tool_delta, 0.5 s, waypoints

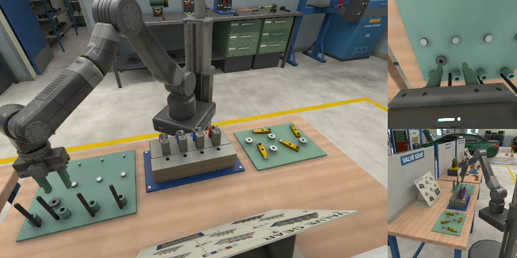R -412 493 344, 4 99 -11, 96 0 29, 43. Base. Camera 561, -1 63 78, 100 1 0

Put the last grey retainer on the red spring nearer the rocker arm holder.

R495466528500498500500 B500500500
